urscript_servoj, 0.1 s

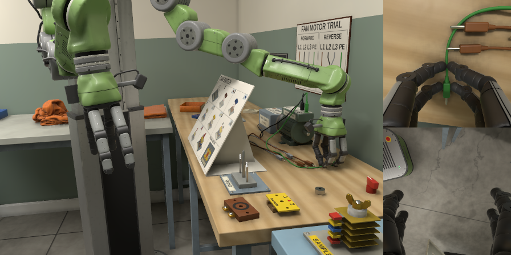R joints 10 -2 70 45 131 140 129, 554 -259 195, 8 6 -100, 98 -20 7, 126, tips 18 -74 147, 18 74 147, -18 74 147, -18 -74 147. L joints 25 33 30 14 27 -92 -16, 577 429 15, 0 0 -100, -95 32 0, 0, tips 19 7 147, 18 -9 147, -18 -13 147, -18 13 147. Torso joints 822. Base. Camera 1106 -469 381, -79 57 -24, 59 81 -4
servoj([0.1674, -0.0433, 1.2288, 0.7875, 2.2781, 2.4383, 2.2577]) # right
rq_move(0) # right
set_thumb([0.018, -0.074, 0.147]) # right
set_index([0.018, 0.074, 0.147]) # right
set_middle([-0.018, 0.074, 0.147]) # right
set_ring([-0.018, -0.074, 0.147]) # right
servoj([0.4355, 0.5759, 0.5162, 0.2527, 0.4741, -1.6041, -0.2845]) # left
rq_move(255) # left
set_thumb([0.019, 0.007, 0.147]) # left
set_index([0.018, -0.009, 0.147]) # left
set_middle([-0.018, -0.013, 0.147]) # left
set_ring([-0.018, 0.013, 0.147]) # left
set_torso([0.822])
set_base([0.000, 0.000, 0.0000])

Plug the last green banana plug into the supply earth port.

servoj([0.1670, -0.0420, 1.2283, 0.7865, 2.2778, 2.4384, 2.2579]) # right
servoj([0.4361, 0.5807, 0.5094, 0.2509, 0.4755, -1.6010, -0.2869]) # left
set_thumb([0.019, 0.002, 0.147]) # left
set_index([0.018, -0.004, 0.147]) # left
set_middle([-0.018, -0.013, 0.146]) # left
set_ring([-0.018, 0.012, 0.147]) # left
set_base([0.000, 0.000, -0.0002])
